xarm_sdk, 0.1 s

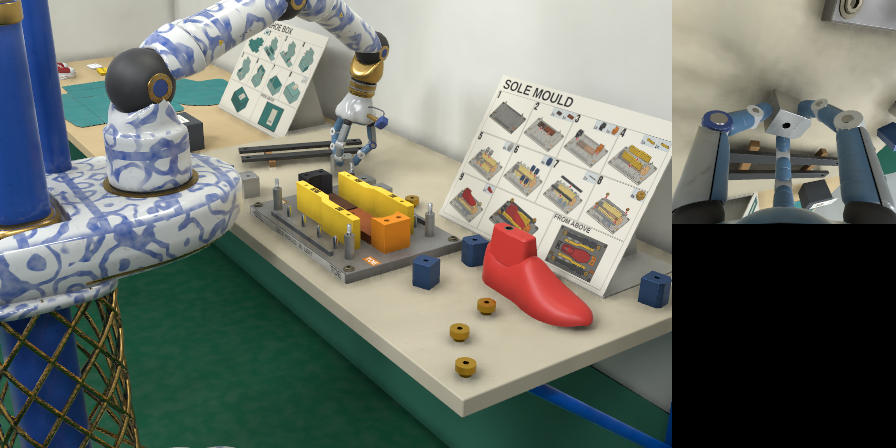R 584 224 861, -22 11 -97, -88 40 24, 37, tips 0 -24 147, 23 13 147, -25 13 147. Base. Camera -369 -1333 1487, 47 79 -40, 86 -52 -1
arm.set_servo_cartesian([583.8, 224.0, 860.7, 166.0, 0.4, -114.7])
arm.set_gripper_position(219)
arm.move_thumb(0.0, -23.9, 146.6)
arm.move_index(23.3, 12.8, 147.4)
arm.move_middle(-25.2, 13.0, 147.2)
base.move(0.0, 0.0, 0.0)

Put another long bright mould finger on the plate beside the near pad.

arm.set_servo_cartesian([583.9, 224.1, 862.4, 166.1, 0.4, -114.7])
arm.set_gripper_position(0)
arm.move_thumb(0.0, -2.9, 134.6)
arm.move_index(-6.7, -3.2, 127.4)
arm.move_middle(6.8, -3.0, 127.2)
base.move(0.0, -0.1, 0.0)
